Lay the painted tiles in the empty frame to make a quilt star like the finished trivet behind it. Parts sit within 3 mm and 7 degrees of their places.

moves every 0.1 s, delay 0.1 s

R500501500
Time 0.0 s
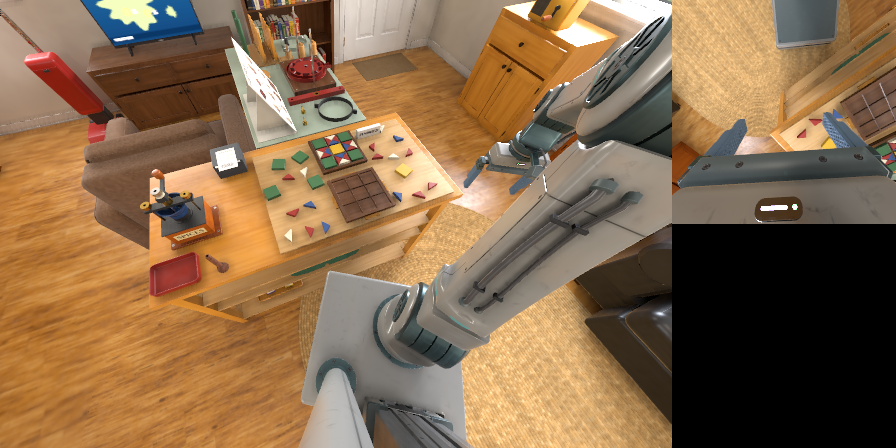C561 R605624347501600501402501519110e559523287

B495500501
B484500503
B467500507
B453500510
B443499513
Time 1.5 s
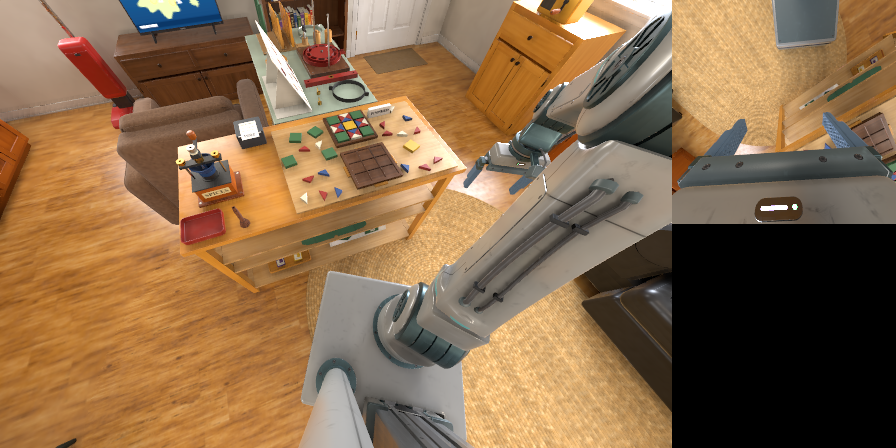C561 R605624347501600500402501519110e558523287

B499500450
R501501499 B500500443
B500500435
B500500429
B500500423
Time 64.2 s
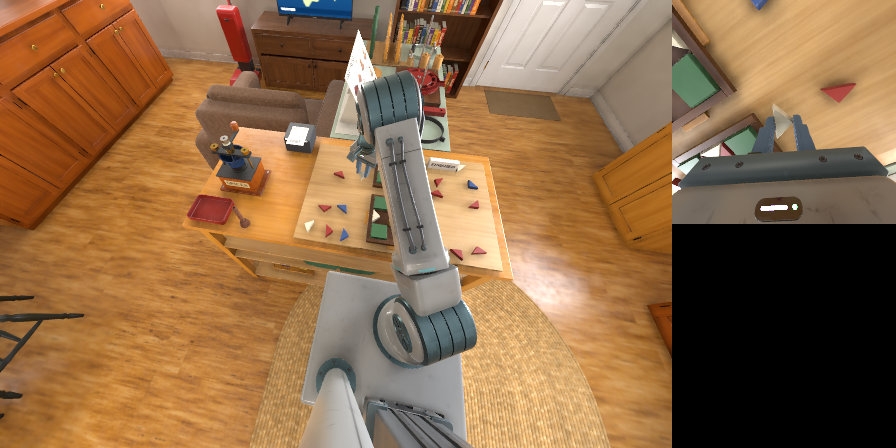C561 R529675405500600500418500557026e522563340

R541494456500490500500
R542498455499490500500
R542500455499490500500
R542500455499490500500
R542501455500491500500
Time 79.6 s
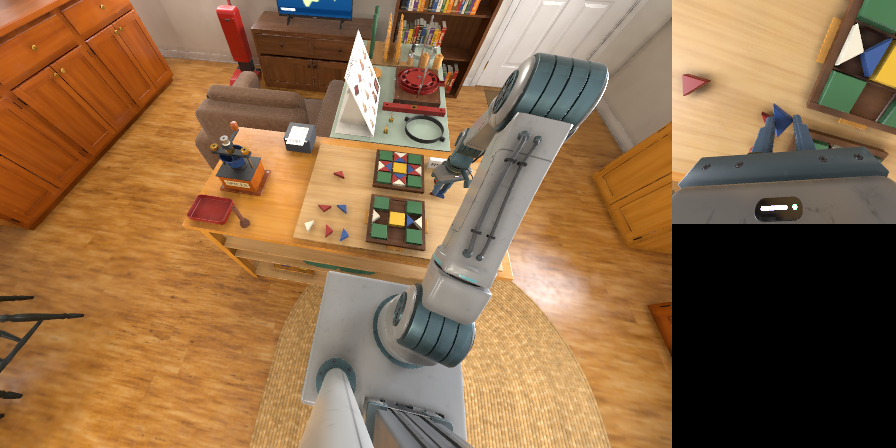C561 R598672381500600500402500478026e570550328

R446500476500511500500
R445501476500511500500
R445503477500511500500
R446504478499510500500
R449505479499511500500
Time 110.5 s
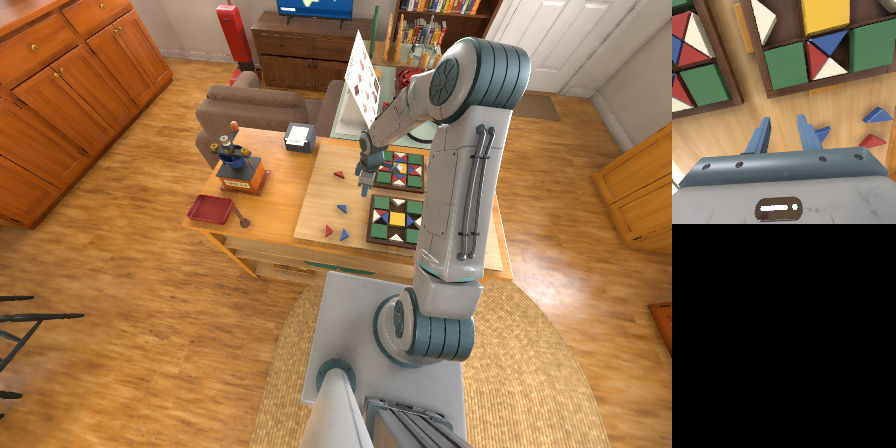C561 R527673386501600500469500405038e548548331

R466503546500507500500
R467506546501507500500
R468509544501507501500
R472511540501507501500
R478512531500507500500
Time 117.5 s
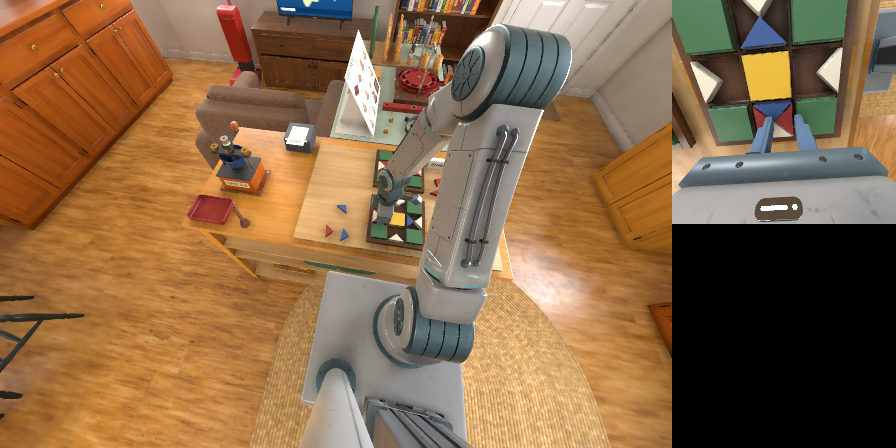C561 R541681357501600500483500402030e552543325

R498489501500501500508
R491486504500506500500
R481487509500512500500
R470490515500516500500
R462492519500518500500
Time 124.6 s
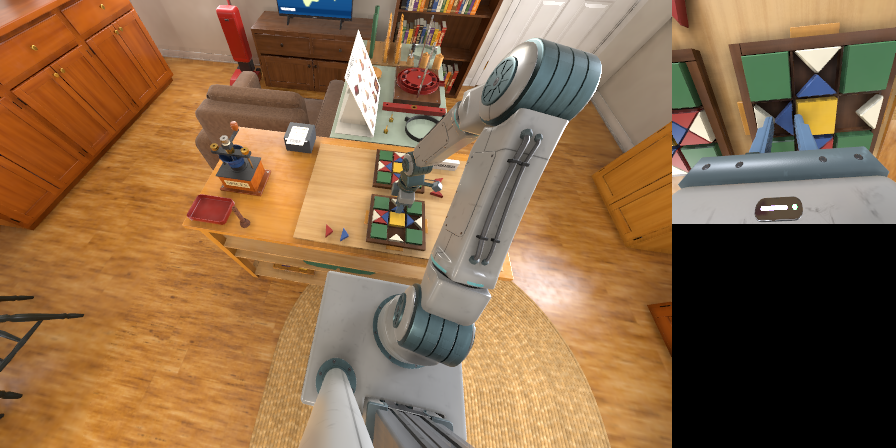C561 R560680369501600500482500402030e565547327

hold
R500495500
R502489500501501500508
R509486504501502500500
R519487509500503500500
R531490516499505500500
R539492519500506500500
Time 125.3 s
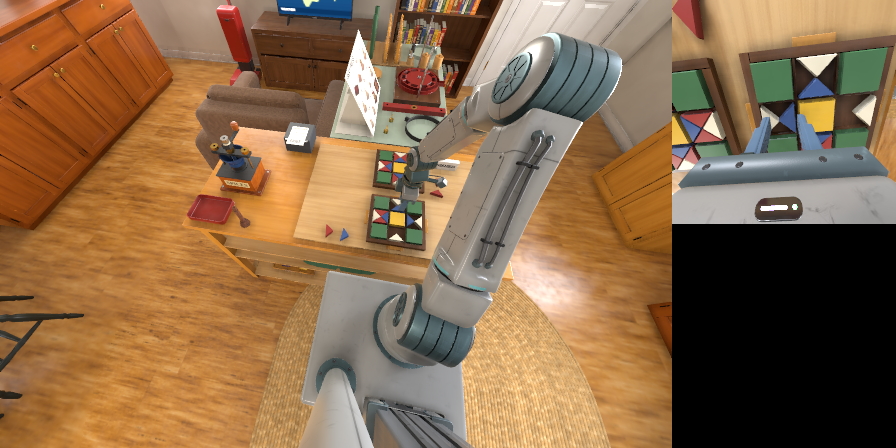C561 R563675371501600501480501402038e567545323

R544496521500506500500
R546498522500506500500
R547502523500506500500
R547505522500505500500
R545509521500505500500
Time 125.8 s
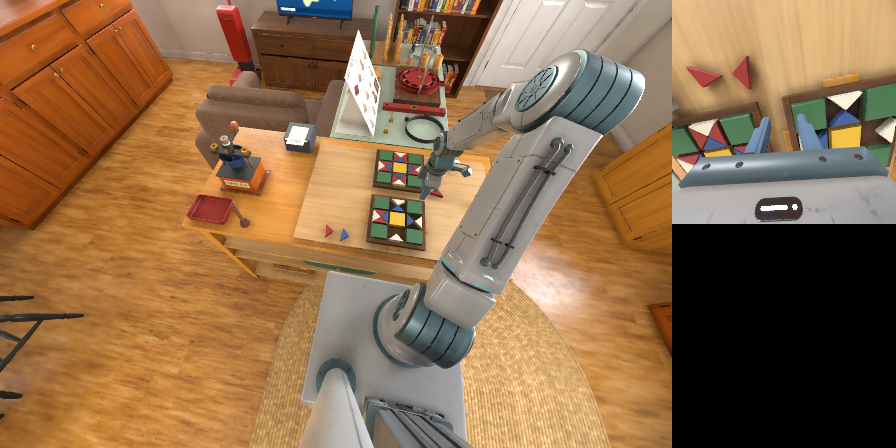C561 R585673381501600500470500405038e579550323

R541510520500506500500
R531511515501506500500
R521511510501504500500
R510508505500502500500
R504504502500501500500
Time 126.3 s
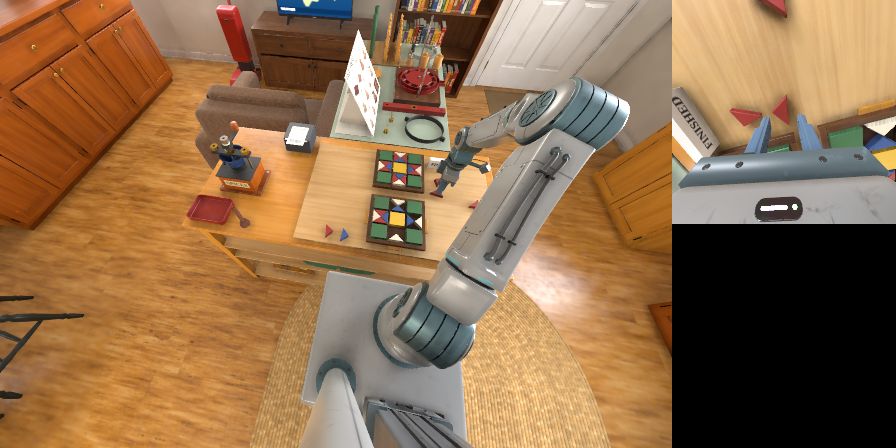C561 R603677389500600500462500408038e588560327

R500501501
hold
hold
hold
R500508500
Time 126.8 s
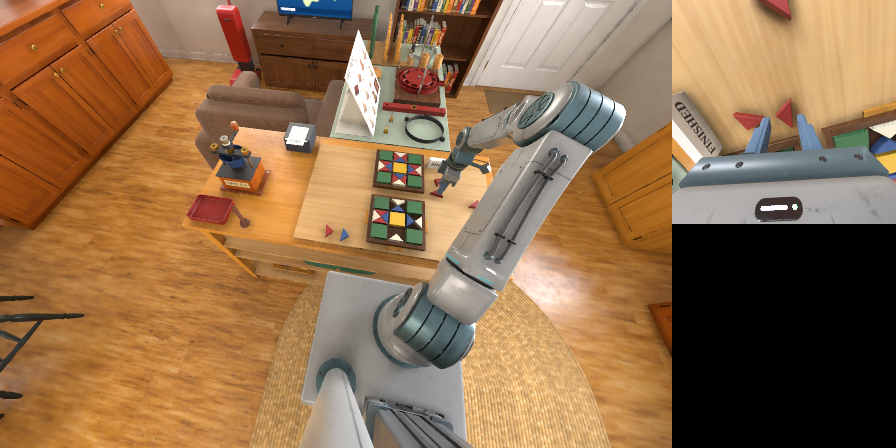C561 R604678390500600500461500408038e588561327

R499514500500500499500
R499517500
R499513501
R501508500
R501505500
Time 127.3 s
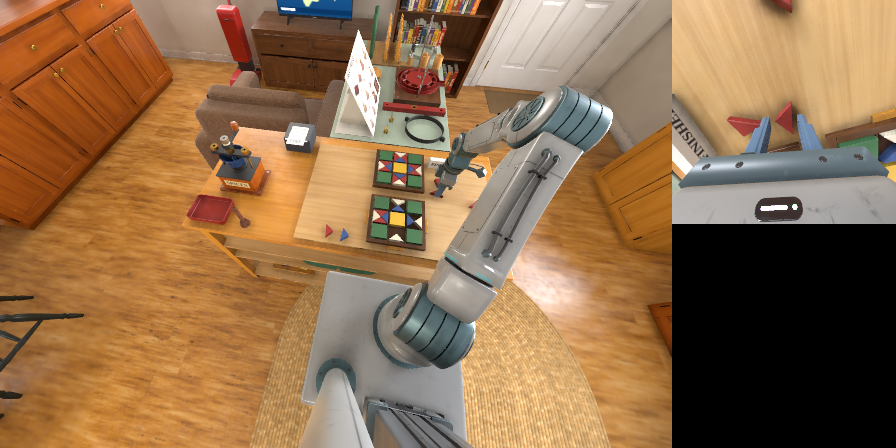C561 R603683390501600500461500408038e588564329

hold
hold
R500501500500500500483
hold
hold
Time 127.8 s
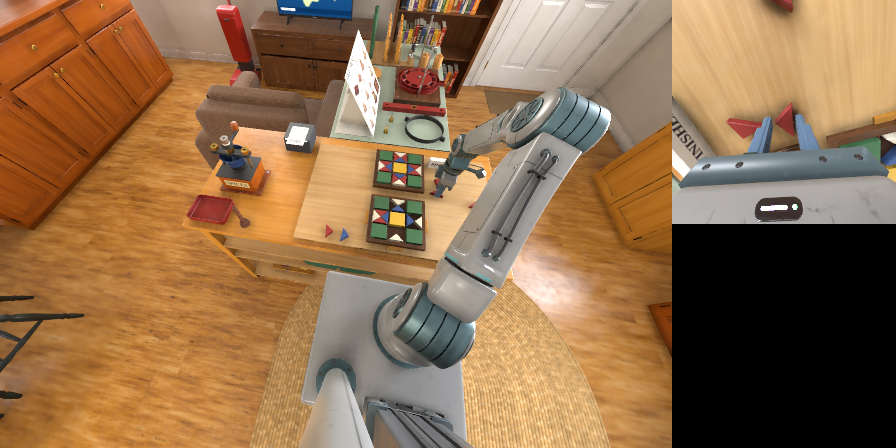C561 R604684390501600500461500408026e589565330

hold
hold
R500501500500500500493
R500501500500500500504
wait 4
R500494500
R499487499
R493481492500498500500
R486481483500497500500
R478483472500495501500
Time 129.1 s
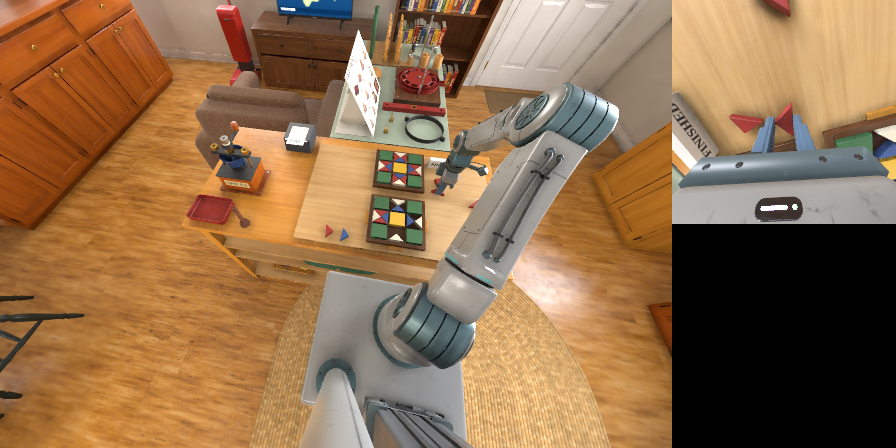C561 R603679389501600500462500408026e588561328

R473486465500494501500
R469491461500494500500
R467495459500494500500
R466499458499494500500
R467502458499494501500
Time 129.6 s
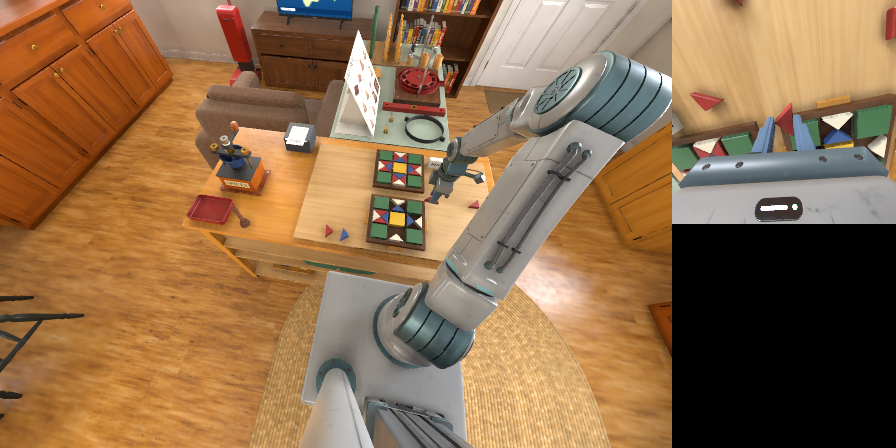C561 R591673374501600501469501405026e581547318

R469505460499494501500
R472507463500494501500
R478508472500495500500
R484507481500496500500
R492506491
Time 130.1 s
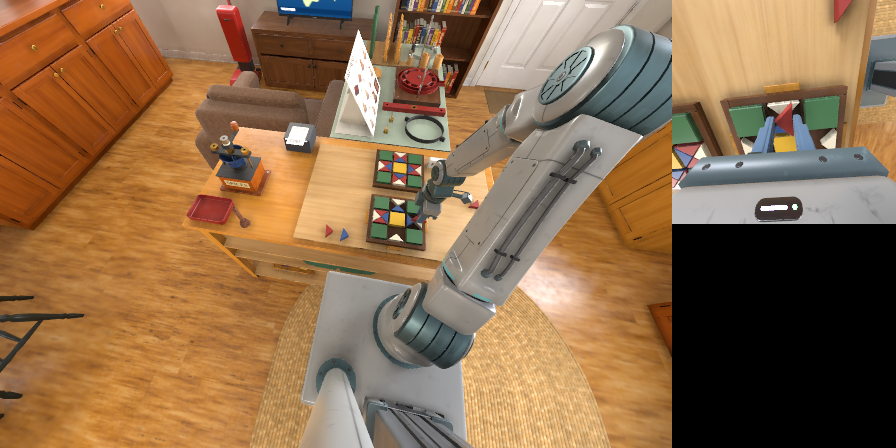C561 R575674354500600501480501402026e574540313

R498503496
hold
R500501500
hold
hold
R500505500
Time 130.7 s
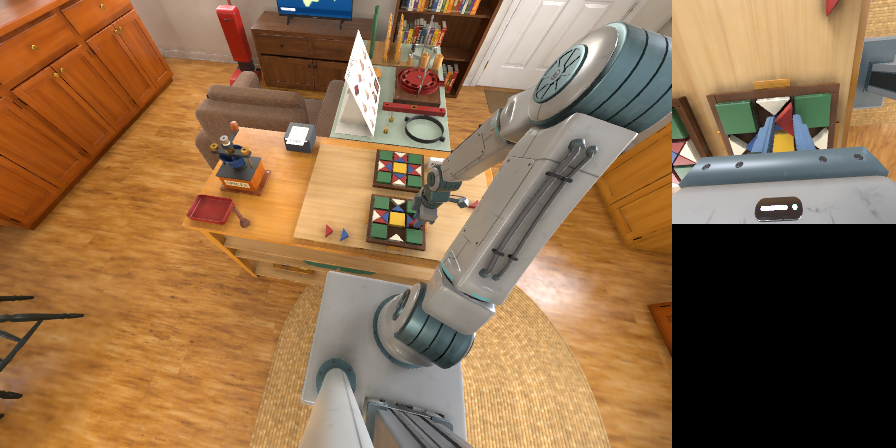C561 R572676351500600500482500402026e573539314

R500508500500499499500
R500511500
R500511500
R500510500
R500508500
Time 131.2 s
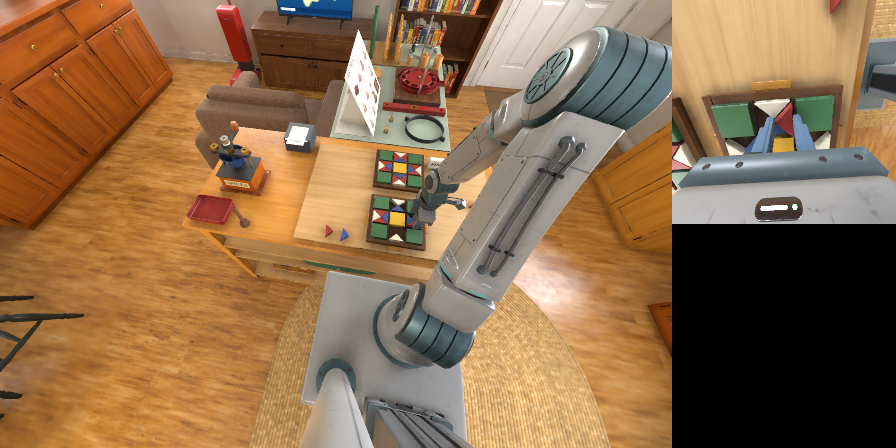C561 R573679351501600500483500401026e572541317

hold
hold
hold
R500502500500500500510
R500501500500500500504
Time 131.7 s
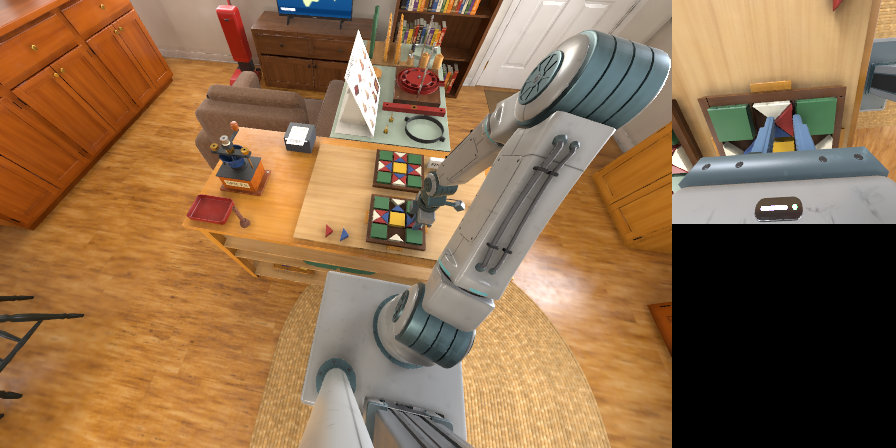C561 R573681351501600500483500401026e572542318

hold
hold
hold
hold
R500496501
R501489500500501500508
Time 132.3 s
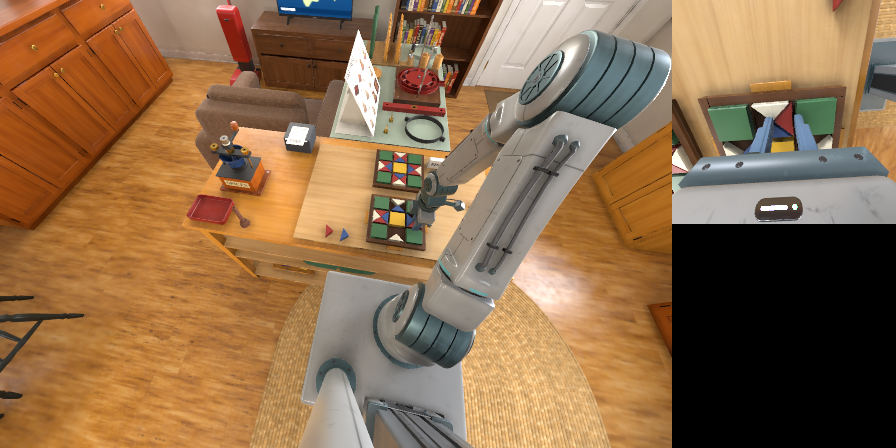C561 R573680351500600500483500401030e572542318

R507486495500506500500
R515487488500512500500
R525490482500516500500
R532492477500518501500
R536496474500518501500
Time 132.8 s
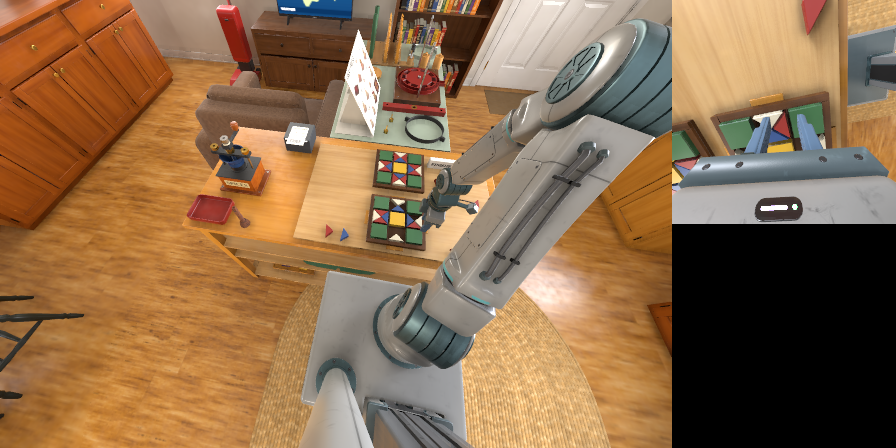C561 R580674346501600500467501406038e574538310

R538498473500518500500
R538502473499519500500
R538505473499519500500
R536510474500519500500
R533512477500518500500
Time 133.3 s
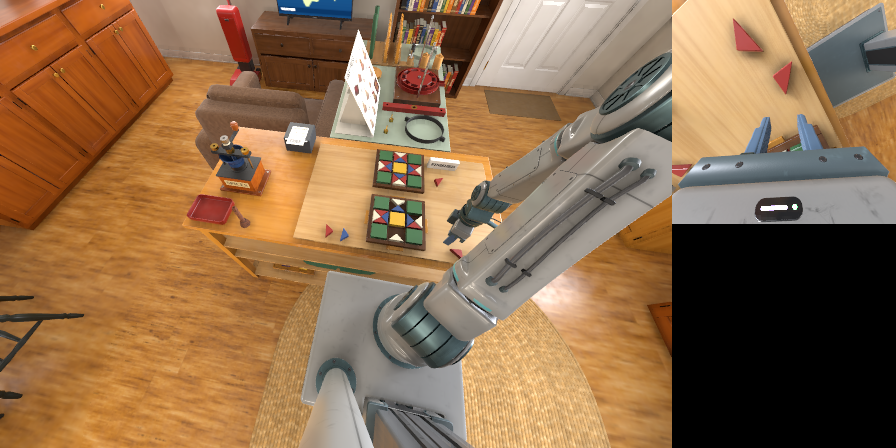C561 R597673334500600500441500419038e583536301

R525513482500516500500
R518512488500513499500
R508508494500508499500
hold
hold
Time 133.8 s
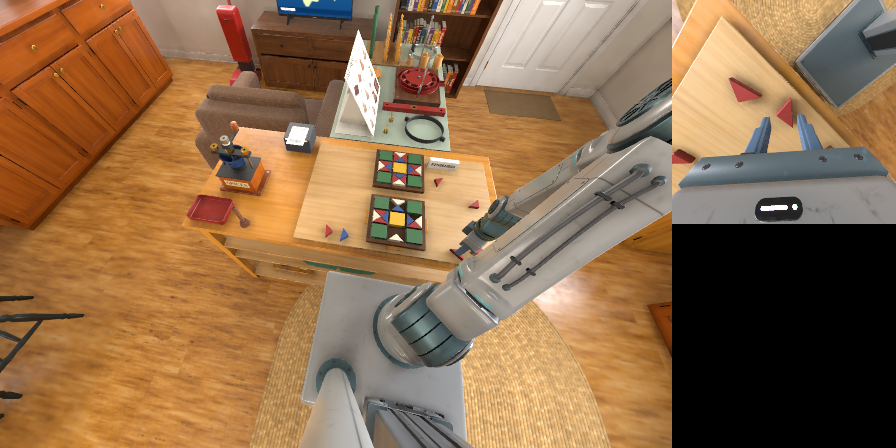C561 R608678325500600500423500437038e590540299

hold
R500501500
R500504500
R500510499
R500515499
R500515499
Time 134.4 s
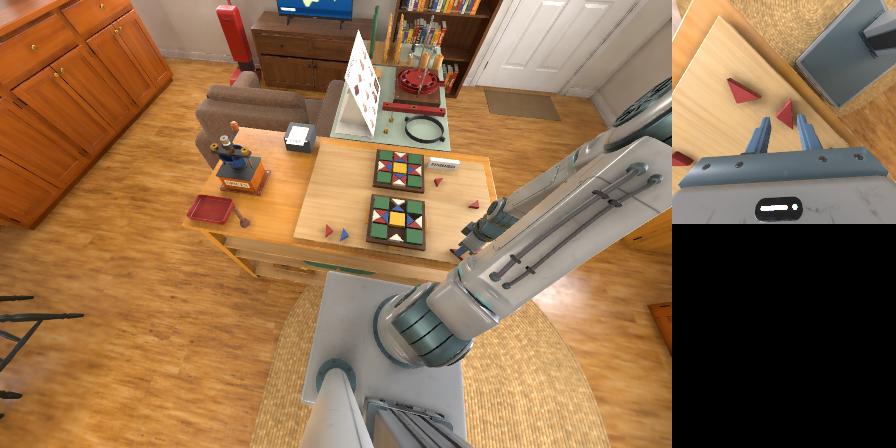C561 R608680325500600500423500436038e591541300

R501511500
R500507500
hold
hold
hold
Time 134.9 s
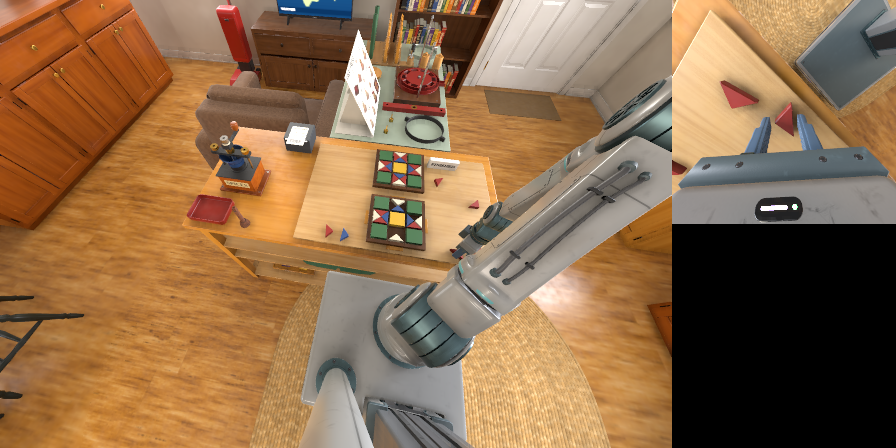C561 R608684325500600500423500436038e593544303

R500501500500500500483
hold
hold
hold
R500501500500500500493
R500501500500500500504
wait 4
R500495501
R499488501500501500500
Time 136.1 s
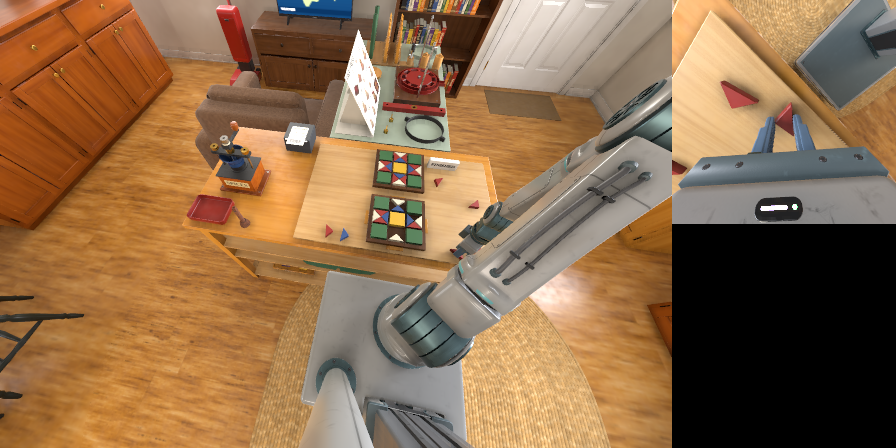C561 R608684325500600500423500436026e593544303

R490482503500506500500
R480480506500512500500
R467482510499516500500
R459486512499518500500
R453492514500519500500
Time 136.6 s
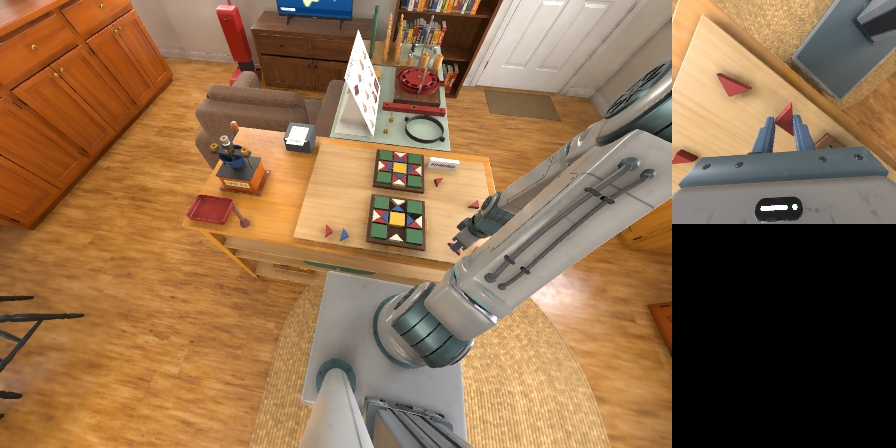C561 R601675327500600500415500448026e583537301

R451495515500519500500
R449498515500519500500
R449500515500519500500
R449503516500519500500
R450504516500519501500
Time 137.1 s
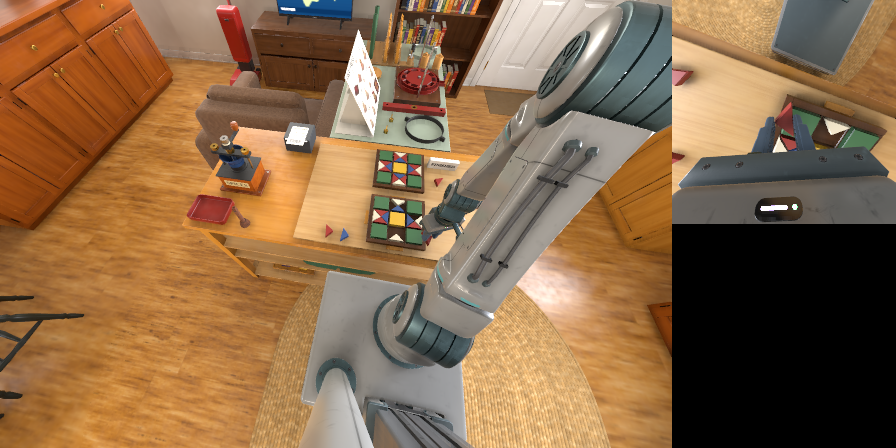C561 R576672335501600500402501478026e564533308

R453506515500519501500
R457507513500518500500
R467508510500517500500
R477507507500514500500
R490505503500508500500
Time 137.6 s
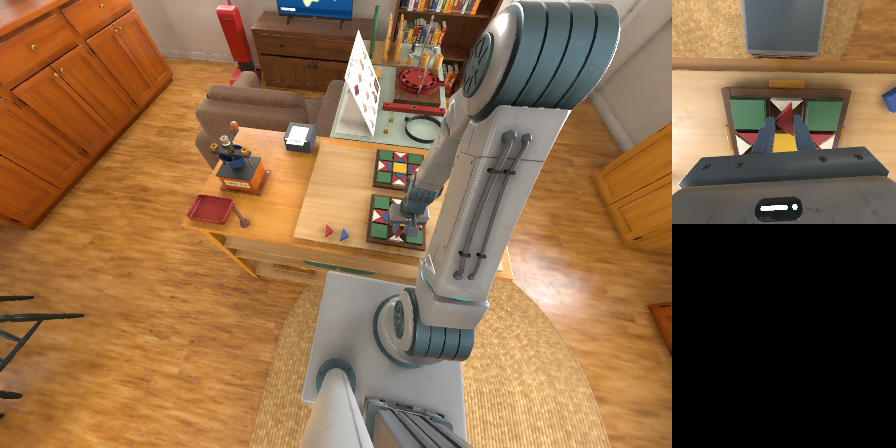C561 R554675342500600500400500510026e548535315

hold
hold
R500501500
hold
R499503501501500501500
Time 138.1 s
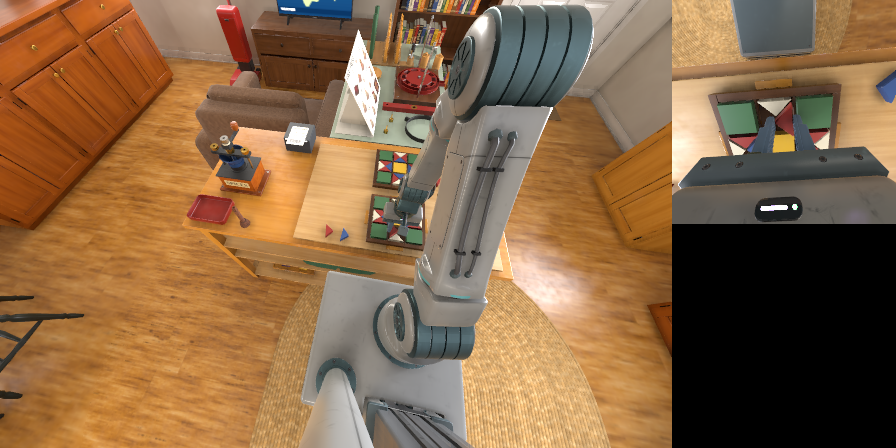C561 R551676343500600500401500517026e545536316

R500506501
R500509501
R500511500501500500500
R500510500
R500509500
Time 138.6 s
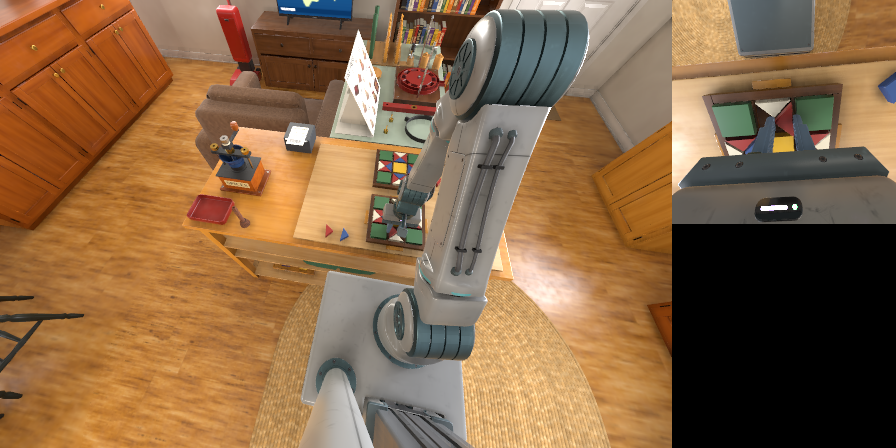C561 R551678343499600501401499517026e547537319

R500506500
R500504500
hold
hold
R500501500500500500510
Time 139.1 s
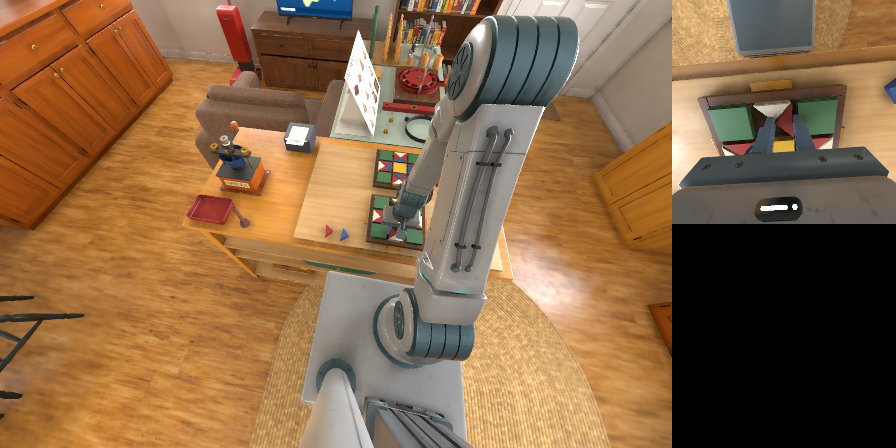C561 R551681343499600502401499517026e548539321

R500501500500500500504
hold
hold
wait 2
R500495500
R499489500500500500508
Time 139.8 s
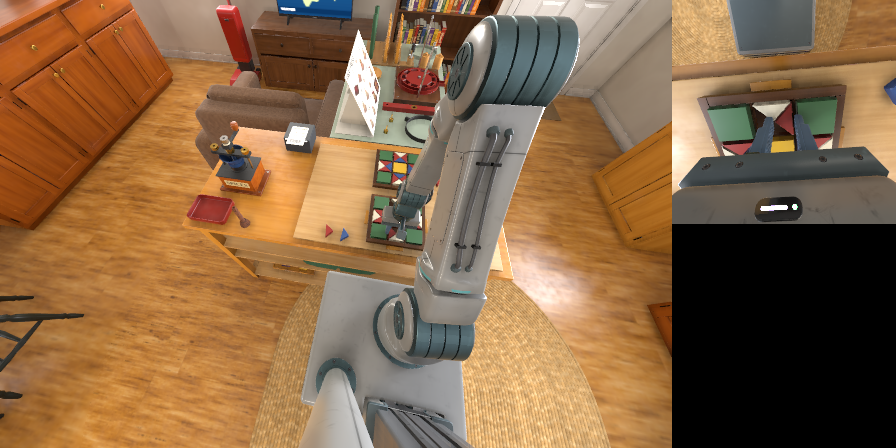C561 R551680343499600502401499517030e548539321

R490486501500499500500
R480488501
R467490502499498500500
R459492503499497500500
R453495504
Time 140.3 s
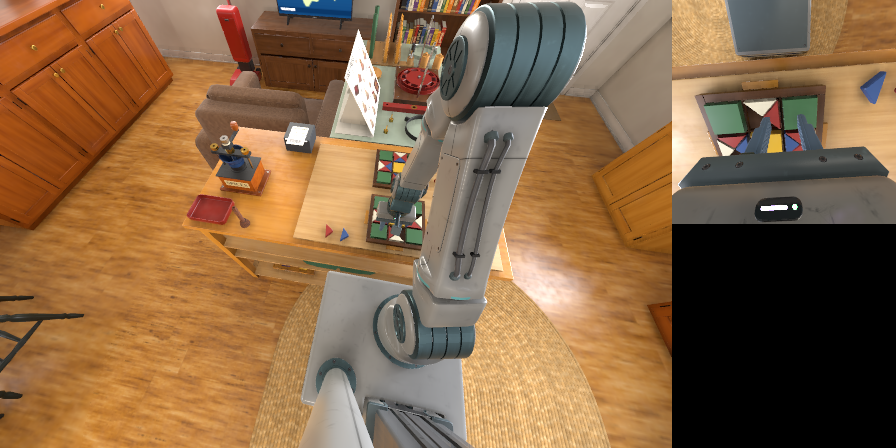C561 R546675343499600502401499516038e541535315

R451498504500497500500
R449499503500497500500
R449501503500497500500
R449504504500498500500
R450506503499497500500
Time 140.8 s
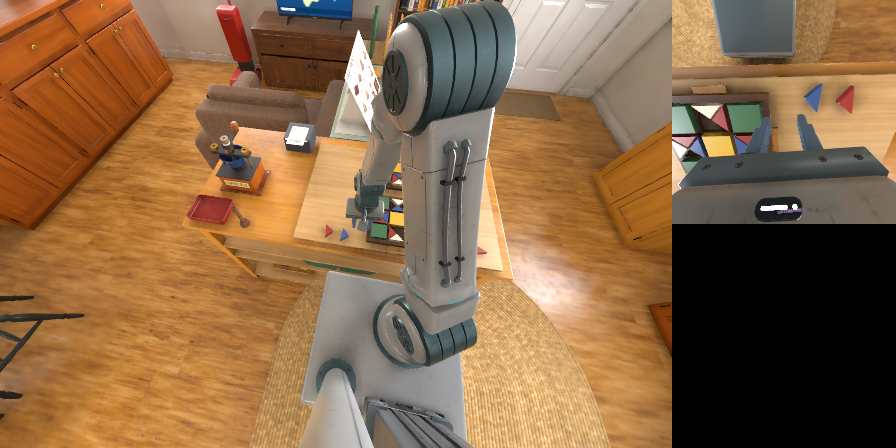C561 R519672345500600501401499511038e524535312

R453509503499497500500
R457511503500497500500
R467512503500498500500
R477511502500498500500
R489508501
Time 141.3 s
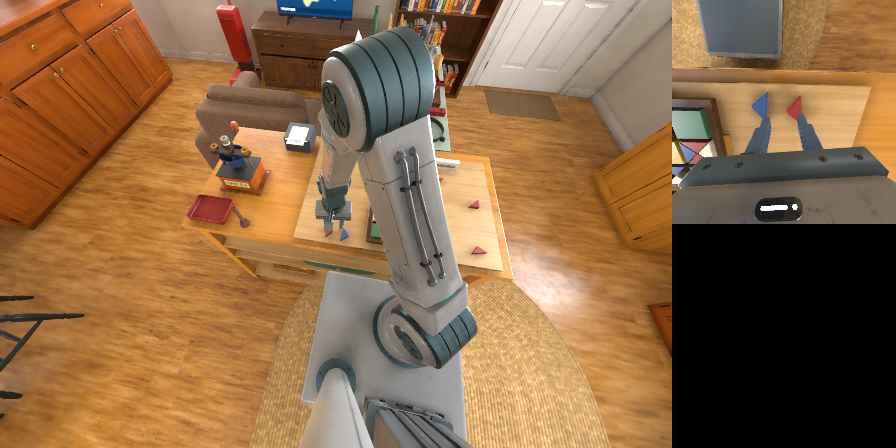C561 R497676347500600500400500506038e510540312

hold
hold
hold
R500508500
R500514500
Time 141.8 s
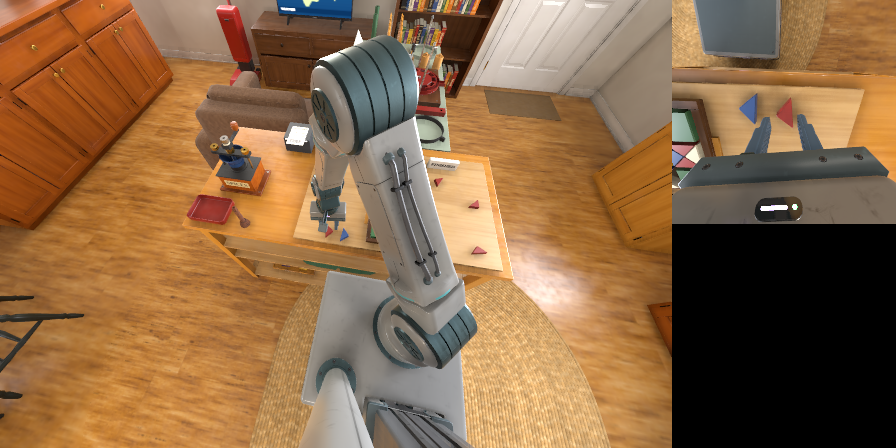C561 R494678347500600500400500505038e507542313

R500517500
R500513500501500501500
R500509500
hold
hold
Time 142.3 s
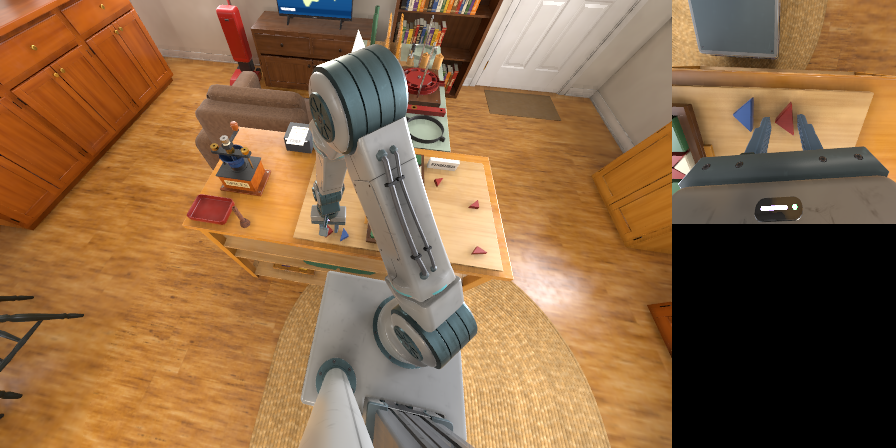C561 R494684347499600501400499505038e506545317

hold
R500502500500500500483
hold
hold
hold
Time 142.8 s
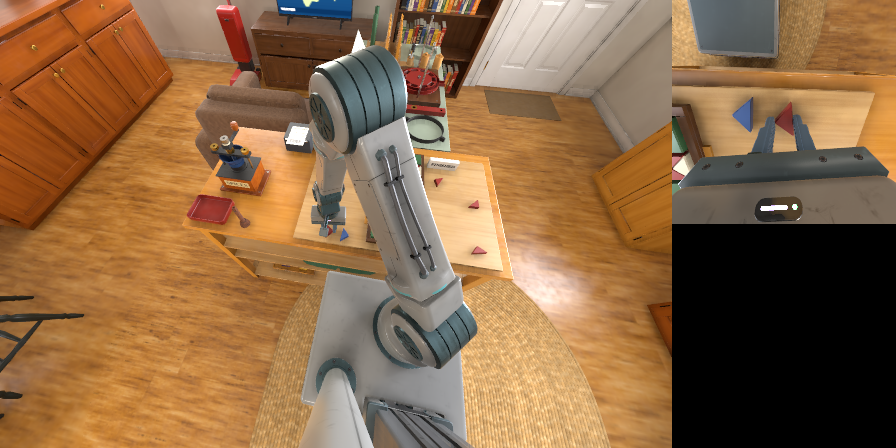C561 R494684347499600501400499505026e506546317

R500501500500500500493
R500501500500500500504
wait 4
R500495500
R502488501
R511481505500501500500e510483484
R522480510
R535482516499502500500
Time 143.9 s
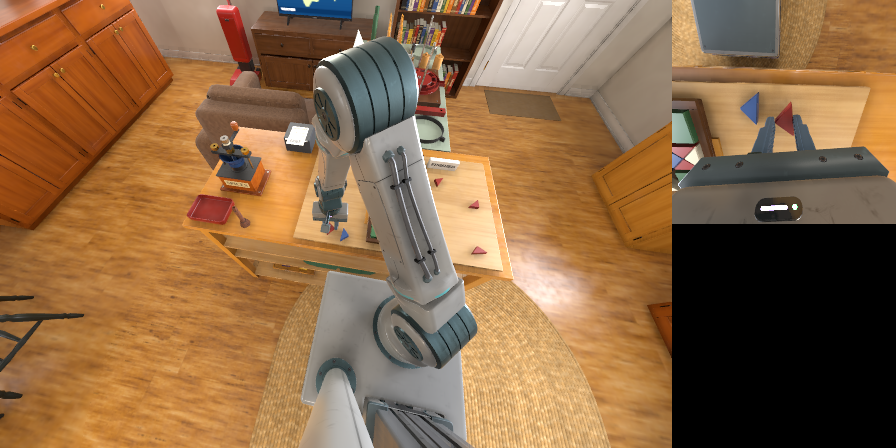C561 R495680348499600501400499506026e508543315

R546487519499503500500
R552491522500503500500
R555495523500503500500
R555498524500503499500
R556501524500503499500
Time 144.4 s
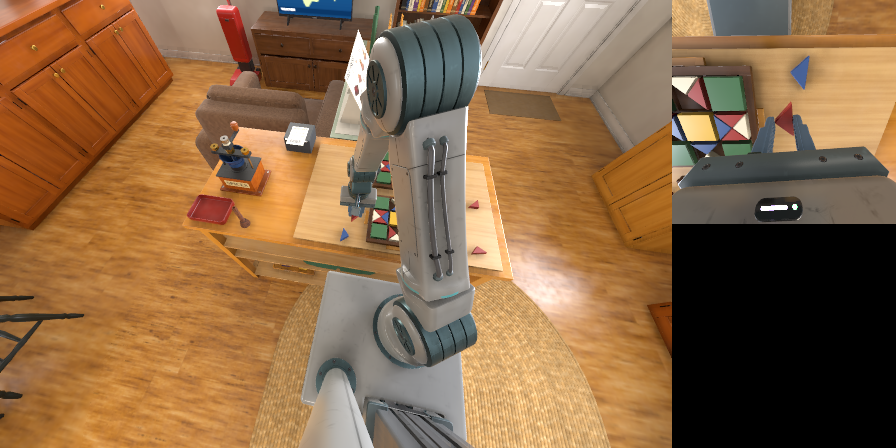C561 R520673358499600500401499510026e523538317

R555503524500503500500
R555504523500503500500
R553506522500503500500
R548507521
R537507516500502500500
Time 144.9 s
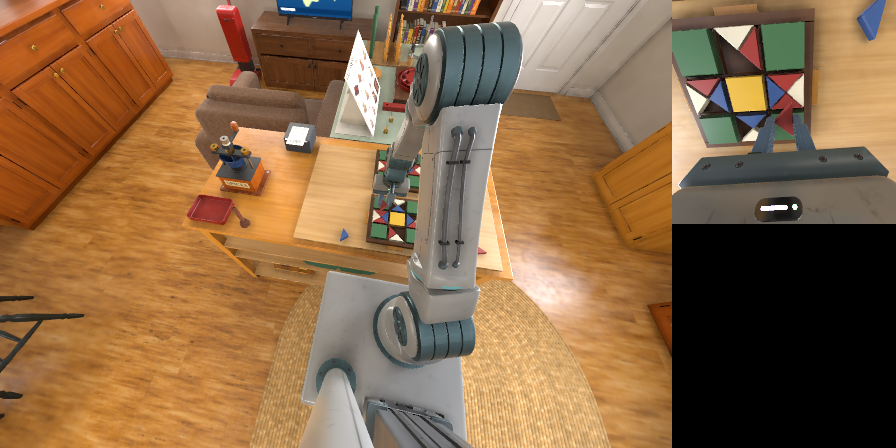C561 R545674369500600500401500515026e538542324

R525507511501502500500
R512505505
hold
hold
hold
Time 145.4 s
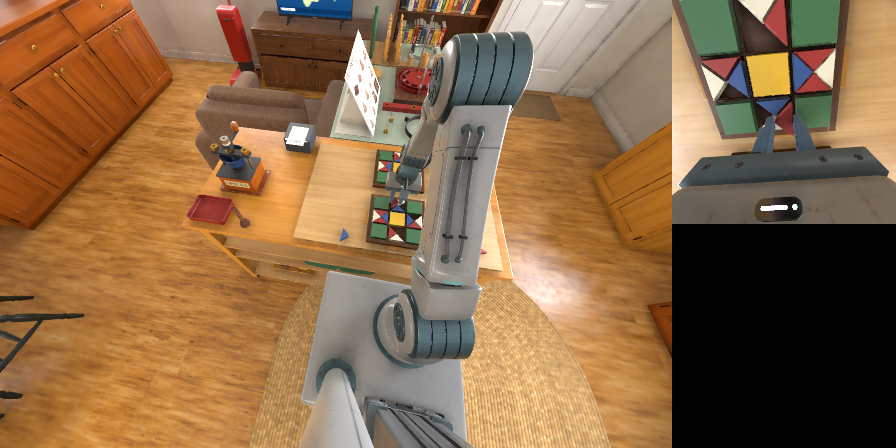C561 R557676373499600501401499517026e545545328

hold
R500504500
R500507500
R500510500
R500511500
R500510500
